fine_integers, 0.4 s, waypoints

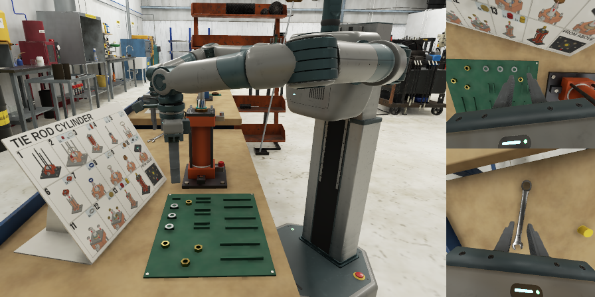R 483 -627 45, 0 0 -100, -66 76 0, 34. L 680 46 92, -1 0 -100, -34 -94 0, 33. Base. Camera 962 745 430, -50 -80 -33, -85 53 1
48346,-62681,4493,-10982,29417,61,3403,68011,4550,9164,-30930,5462,106,3317,0,0,0

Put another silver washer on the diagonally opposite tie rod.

48364,-62665,4496,-11128,29364,69,3403,69342,6313,5564,-30897,5450,-37,3317,10,-19,-6
